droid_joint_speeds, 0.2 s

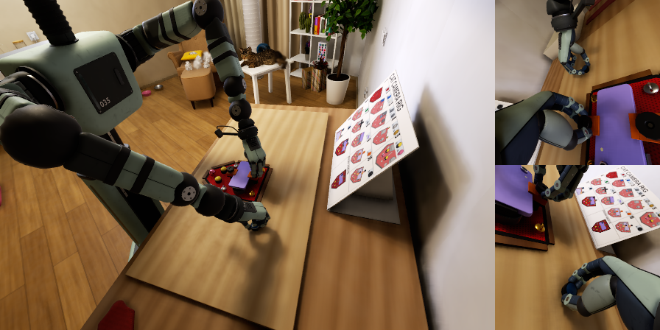R joints 100 22 30 82 1 0 -62, 579 -128 30, -1 0 -100, 77 64 0, 17, tips 13 23 104, 20 53 105, 5 53 105, -8 36 47. L joints 111 10 26 95 -1 6 -53, 528 43 67, -1 1 -100, -67 74 1, 15, tips 12 -26 104, 23 -52 105, 6 -53 105, -8 -35 48. Torso joints 775. Base. Camera 743 -467 590, -32 68 -66, 94 33 -11

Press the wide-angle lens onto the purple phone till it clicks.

[0.00, 0.00, 0.00, 0.00, 0.00, 0.00, 0.00, 0.97, 0.000, 0.000, 0.000, 0.000, 0.000, 0.000, 0.000, 0.000, 0.000, 0.000, 0.000, 0.000, -0.23, -0.12, -0.38, -0.97, -0.96, -1.88, -1.56, 0.99, 0.000, 0.000, 0.000, 0.000, 0.000, 0.000, 0.000, 0.000, 0.000, 0.000, 0.000, 0.000, 0.000, 0.000, 0.000, 0.00]
